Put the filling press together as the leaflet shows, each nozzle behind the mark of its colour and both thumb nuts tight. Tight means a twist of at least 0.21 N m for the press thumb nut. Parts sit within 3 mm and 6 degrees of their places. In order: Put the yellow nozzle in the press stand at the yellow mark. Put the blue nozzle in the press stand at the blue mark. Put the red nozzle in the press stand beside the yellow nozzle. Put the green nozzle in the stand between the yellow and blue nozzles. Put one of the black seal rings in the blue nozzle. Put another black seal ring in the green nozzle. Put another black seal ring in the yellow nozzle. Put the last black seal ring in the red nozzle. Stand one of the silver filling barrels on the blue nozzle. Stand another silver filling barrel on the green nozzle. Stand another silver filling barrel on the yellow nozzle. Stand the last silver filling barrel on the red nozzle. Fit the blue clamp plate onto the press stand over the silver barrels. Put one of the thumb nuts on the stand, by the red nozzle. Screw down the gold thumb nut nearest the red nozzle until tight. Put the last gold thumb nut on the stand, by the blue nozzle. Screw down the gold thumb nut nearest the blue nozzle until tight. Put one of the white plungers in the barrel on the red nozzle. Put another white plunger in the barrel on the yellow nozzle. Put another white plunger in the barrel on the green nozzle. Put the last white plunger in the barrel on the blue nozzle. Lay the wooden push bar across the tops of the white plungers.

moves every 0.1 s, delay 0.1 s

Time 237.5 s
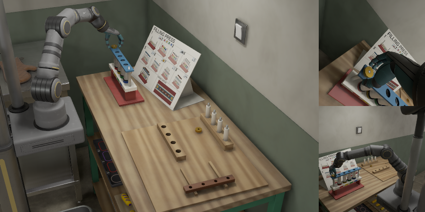C533 R442725739500600500594500535044t512511604i518567606m503567605e395665650

hold
R500494497500501500500
R500483496
R507476488500502500500
R518476475500504500500
R531482461500507500500
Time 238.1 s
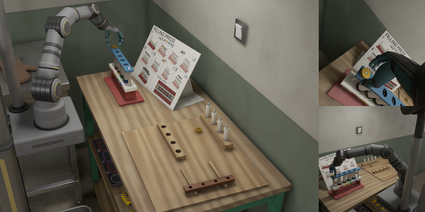C533 R443719738500600500594500534044t513511604i518567606m504568605e396663648

R539490451500508500500
R542497446500509500500
R544502444500509500500
R544505444500509500500
R544508444499509500500
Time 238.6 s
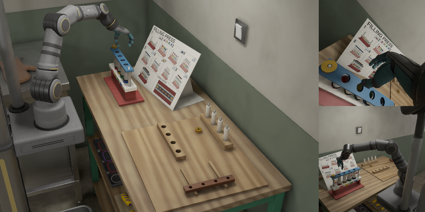C533 R460716717500600501597500522044t513511604i518567606m504568605e398656637

R543511444499509500500
R543514445499510500500
R543517446500510500500
R543518446500509500500
R543520446500509500500
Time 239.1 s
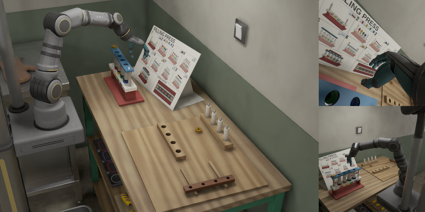C533 R479722695500600500600500509044t513511604i518567606m504568605e402655631

R542520446500509500500
R542521447500509499500
R542523447500509499500
R542523447500509499500
R542524447500510500500
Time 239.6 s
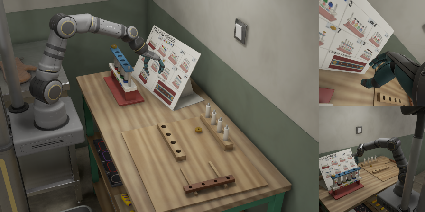C533 R497730673500600500600500496044t513511604i518567606m504568605e409657630

R542524448500510500500
R541524448500509500500
R541524448500509499500
R541524448500509499500
R541525448500509499500
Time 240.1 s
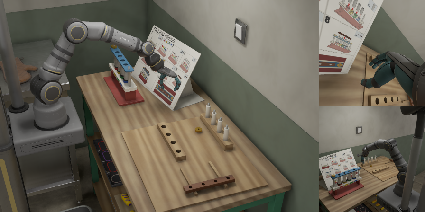C533 R515741651500600500598500482044t513511604i518567606m504568605e422663630

R542525448500509500500
R542525448501509500500
R542525447500509499500
R540526449500509499500
R538527452500509499500
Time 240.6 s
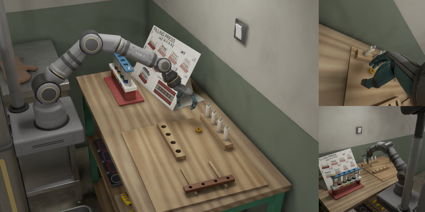C533 R533751629499600500595500469044t513511604i518567606m504568605e437676624

R531529461500507499500
R521531473500505499500
R511527484500503499500
R505517492
hold
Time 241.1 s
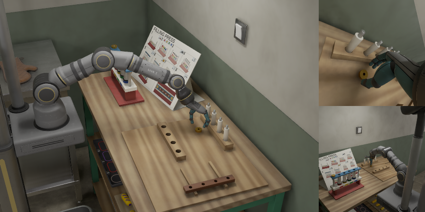C533 R544763616500600500592500460044t513511604i518567606m504568605e446689620

R500502499
hold
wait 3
R500500500
hold
hold
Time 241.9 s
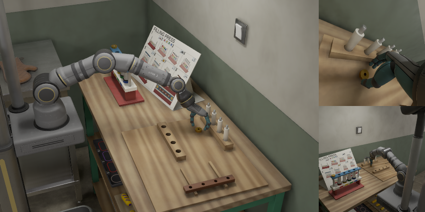C533 R544764616500600500592500460044t513511604i518567606m504568605e446689620

hold
R498506499
R497511499
R497515499
R498514499
hold
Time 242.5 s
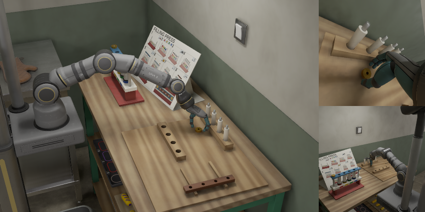C533 R544767617500600500592500460044t513511604i518567606m504568605e446691621

R499505498
hold
hold
hold
Rt500503500i499497500m500498500
Rt500505500i499495500m500496500
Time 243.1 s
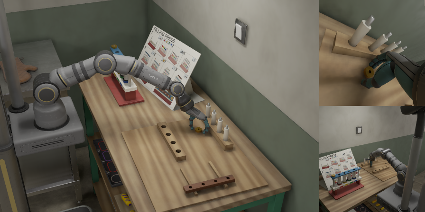C533 R544769617500600500592500460043t513511604i518567606m504568605e446691621

Rt500505500i500495500m500495500
Rt500505500i500494499m500496500
R500501499t500504500i500494499m500496500
Rt500504500i500495500m500496500
Rt500504500m500496500
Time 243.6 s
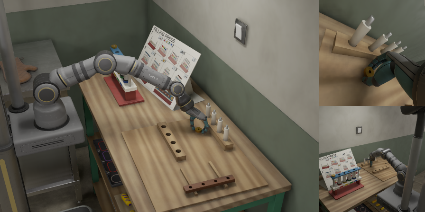C533 R544769617500600500592500460029t513518604i518558605m504561605e446691621

Rt500504500i500496500m500496500
Rt500504500i500499500m500496500
Rt500499500m500496500
Rm500496500
Rt500503499i500498499m499500500
Rt501509499i500495499
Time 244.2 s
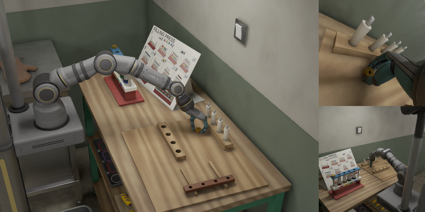C533 R544769617500600500592500460025t513519604i518557605m503556605e446691621

Rt501511498i500495499m500500499
R499498499t500509498
R499490499i500494499m500498500
R498479500m500498500
R493465504500497500500
R487454509501492500500
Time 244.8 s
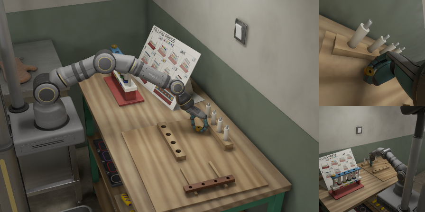C533 R543765617500600500592500460023t512521604i518557606m503557605e445687621

R477450517500487500500
R469452524500484501500t502508499i499493498m500497499
R461457530500483501500t502509498i499492498
R456463534500482501500t502510498
R452469537500482500500
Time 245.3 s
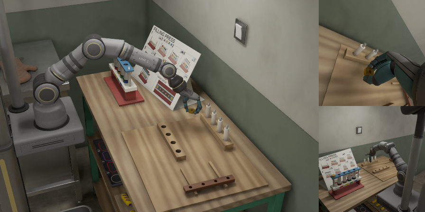C533 R532745626500600500598500479022t513521604i518557605m503556605e431668620

R450474538500482500500
R449477540501482501500
R449478540501482501500
R449479540500482501500
R449479540500481501500
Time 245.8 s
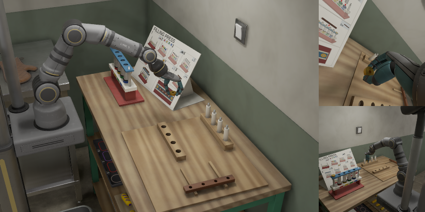C533 R511734643501600500600499505022t513521604i518557605m503556605e414655618

R449479540500481501500
R449478540500481501500
R449478540500482501500
R449478539500482501500
R449479539501482501500
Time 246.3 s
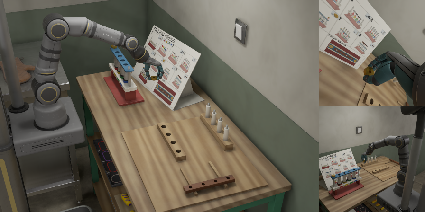C533 R490725661501600500595499531022t513521604i518557605m503556605e399650614

R449479539501482501500
R451481538501483500500
R454485535500484500500
R464497527500487500500
R474509519500491501500
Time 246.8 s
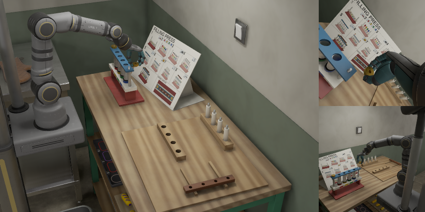C533 R470717678501600500584499554022t513521604i518557605m503556605e389648611

R486512509500495501500
hold
hold
hold
hold
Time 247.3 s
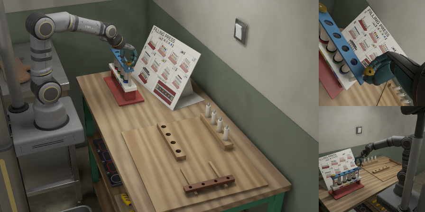C533 R465720682500600500581500559022t513521604i518557605m503556605e389648611

R500500498
hold
R500501497502500500500
R500503497
R500504496502500500500
R500505497
R500506497
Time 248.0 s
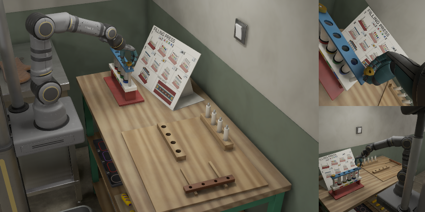C533 R465721681500600502581499559022t513521604i518557605m503556605e390648611

R500506498
R500507498
R499507498500502501500
R499506498500513501500
R499503498500526501500
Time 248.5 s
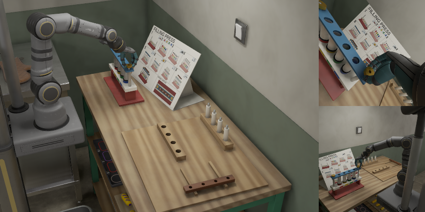C533 R465724681499600502583500556022t512521604i518556605m503556605e390649612

R500501499500536501500
R500501499500547500500
R501500499500558500500
R501500499500566500500
R501500499500570500500
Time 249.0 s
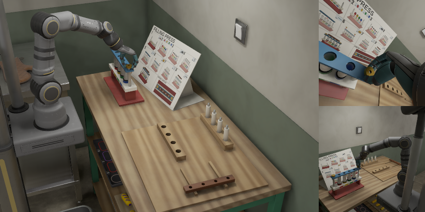C533 R465724681498600503599502489022t511521604i518556605m503556605e396650618

R501500499499557499500
R500500499499535499500t504511498
hold
hold
hold
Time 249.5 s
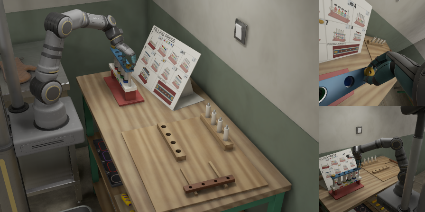C533 R465724681500600502581501442022t511521605i518556605m503556605e403653627

Rt505510498
R501500498t502505499i500497499m500499499
R501500497t499500500i500501500m500501500
R502500496499500500500t500499500
R503500495t500499500i500502500m500502500
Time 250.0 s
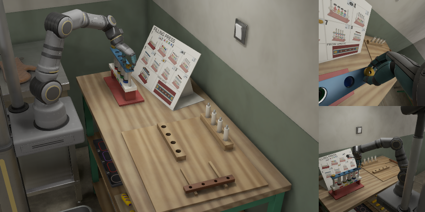C533 R465724681500600502581501442025t510519605i518557605m503557605e403653627

R504501493t501499500i500503500m500503500
R505501492499500500500t501498500i500504500m500504500
Rt501494499i500509500m500509500
Rt502490499i500513500m500513500
Rt502490499i500512500m500512500
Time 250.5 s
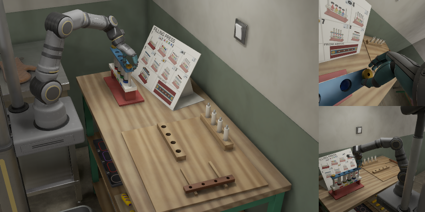C533 R467724680500600500581500442045t512509604i518566605m503566605e403653627

Rt502491499
R499500498t500498500
Rt500502500m501501500
hold
hold
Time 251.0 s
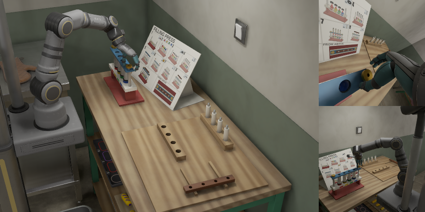C533 R467724679500600500581500442056t513505604i518574605m504574605e403653626

R499500498
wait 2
R502500495
R506500494
R512500495
R516501499
R519501498t500503501
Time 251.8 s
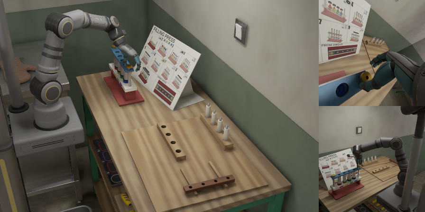C533 R470724679500600501582500442060t512501604i518574605m504574605e404654627

R520501494t501505501
R518501488t500508501
R514500483t498511501
R508501480t496512500
R501501479t494509500
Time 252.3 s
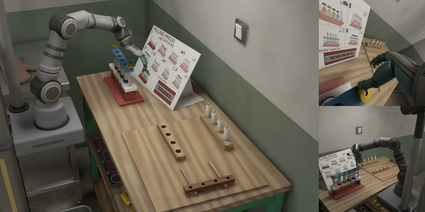C533 R477724675500600500581500441054t516507605i518574605m504574605e407654627

R493500483t496503499
R488500487t499497500
R484500493
R482500499t501496500
R483501506
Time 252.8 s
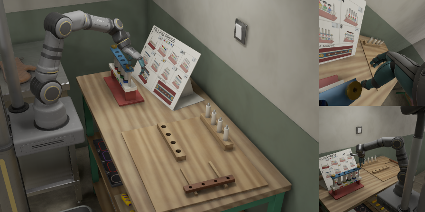C533 R472724671500600501581500442053t512508605i518574605m504574605e402652623

R486501512t501497500
R491501515t501497500
R497501517t503495500
R505500515t506494500
R512501512t510496500
